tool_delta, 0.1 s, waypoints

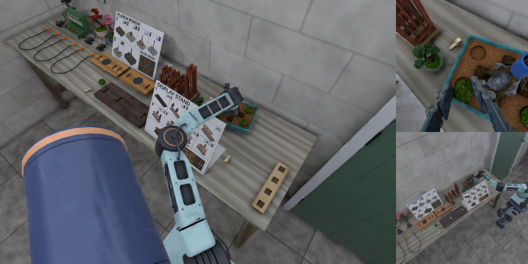R 101 922 774, -13 86 49, 97 0 26, 40. Base. Camera 1026, -1 82 57, 100 1 0

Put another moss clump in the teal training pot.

R501500505500500500490 B500500500
